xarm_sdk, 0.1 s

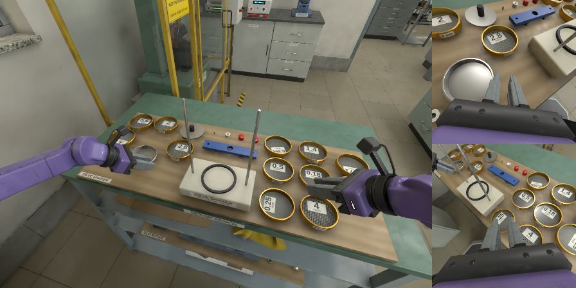R 434 -176 1039, 50 50 -71, 71 -71 0, 21. L 535 326 909, 50 -50 -71, -71 -71 0, 20. Base. Camera 132 14 1433, 71 12 -69, 17 -99 0
right.set_servo_cartesian([434.4, -175.6, 1038.8, 179.9, -45.0, 45.0])
right.set_gripper_position(187)
left.set_servo_cartesian([534.6, 326.1, 909.0, 179.6, -45.1, -44.8])
left.set_gripper_position(185)
base.move(0.0, 0.0, 0.0)

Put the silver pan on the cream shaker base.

right.set_servo_cartesian([434.2, -175.7, 1038.9, 179.9, -45.0, 45.0])
left.set_servo_cartesian([542.7, 332.5, 895.8, 180.0, -45.2, -44.9])
